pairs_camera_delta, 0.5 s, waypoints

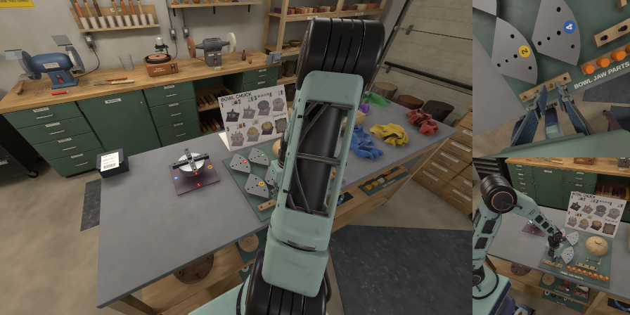R 177 154 793, 0 73 68, 96 -18 20, 23. Base. Camera 716, 0 -73 -68

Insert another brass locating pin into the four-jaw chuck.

position x=+0 y=+11 z=+11 rotation rx=+0.0 ry=+0.0 rz=+0.1 | base forward=+0 left=+0 turn_left=+0.0
